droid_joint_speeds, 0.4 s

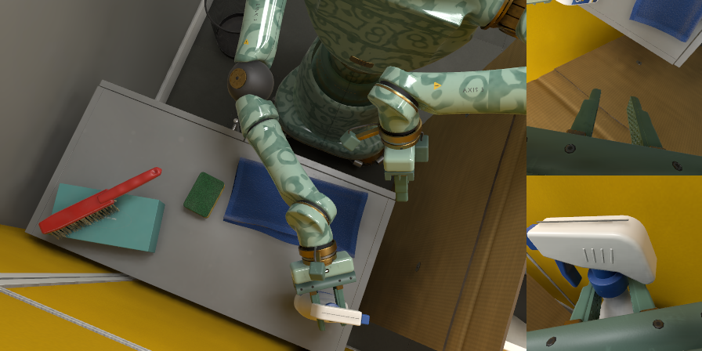R joints 81 -3 -63 54 40 -38 38, 751 114 212, 78 53 -34, 56 -83 0, 30. L joints 147 17 -121 116 130 -103 39, 476 144 274, 42 42 -80, -87 -8 -49, 34. Torso joints 267. Camera 722 -45 1134, -19 -7 -98, -37 93 1

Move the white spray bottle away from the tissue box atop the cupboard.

[-0.08, -0.02, -0.01, -0.07, -0.11, 0.12, -0.02, 0.78, 0.00, 0.00, 0.00, 0.00, 0.00, 0.00, 0.00, 0.69, 0.000]
